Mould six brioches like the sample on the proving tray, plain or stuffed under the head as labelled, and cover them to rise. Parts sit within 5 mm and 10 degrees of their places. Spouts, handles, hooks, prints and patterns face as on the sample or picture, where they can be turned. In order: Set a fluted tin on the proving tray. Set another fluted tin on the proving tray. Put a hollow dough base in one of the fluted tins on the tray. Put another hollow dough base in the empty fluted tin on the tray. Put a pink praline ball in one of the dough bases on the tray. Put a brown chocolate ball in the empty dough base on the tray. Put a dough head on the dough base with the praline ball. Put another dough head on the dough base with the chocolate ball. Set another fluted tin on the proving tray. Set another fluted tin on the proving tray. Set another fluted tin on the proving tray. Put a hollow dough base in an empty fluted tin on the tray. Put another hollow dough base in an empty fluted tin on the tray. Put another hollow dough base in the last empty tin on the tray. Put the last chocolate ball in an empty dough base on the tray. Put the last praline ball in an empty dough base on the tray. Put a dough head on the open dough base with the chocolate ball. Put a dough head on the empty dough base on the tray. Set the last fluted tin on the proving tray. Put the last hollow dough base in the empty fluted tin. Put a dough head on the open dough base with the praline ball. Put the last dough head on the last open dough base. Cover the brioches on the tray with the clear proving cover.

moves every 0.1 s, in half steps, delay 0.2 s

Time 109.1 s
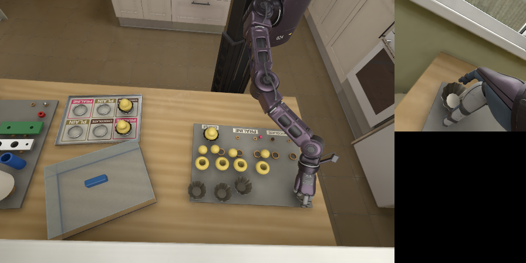C561 R612686290525596488474495404078t513493604i520582606m505586605r492534555l482533550e570636374

hold
Rt500503500i500503499m500497500
Rt500512500i500494499m500488500
Rt500512500
Rt500511500m500488500
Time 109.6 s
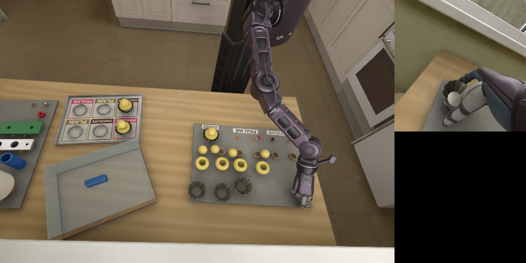C561 R612687290525596488474495404075t513495605i520582607m505584605r492534555l482533550e570636374

Rt500503500i500497499m500490500
Rt500502500i500502500m500500499
R501496504t500505500i500500501m500501499r500500498l500500498
R501478504m500502500
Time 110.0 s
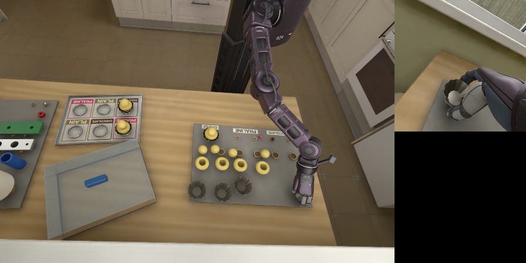C561 R612687290525596488474495404056t513504605i520576605m505570606r492534555l482533550e570636374

R500452503t500507500i500494500m500496500r500500497
R500422503500504500500l501500498
R496402504500510500500r500500498
R477404514500514500500t501506500i500494500m500497500r500500498l500500498
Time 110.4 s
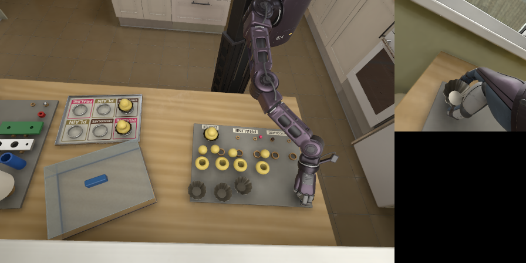C561 R612681290525596488474495404053t513508605i520576606m505571605r492534553l482533548e568632373

R453414523500516500500t501507500m500497500r500500498l500500498
R427442534500516500500r499500498
R412468541500516500500i499495500l500501499
R410486543500516500500
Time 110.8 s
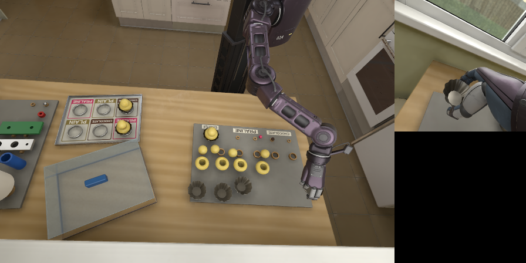C561 R606664292524596486465495407052t513508605i520575605m505570605r492533551l482533546e557625373

R417494541500514500500r500501499l500501499
R435500533501510501500
R452500525501508501500
R473500515
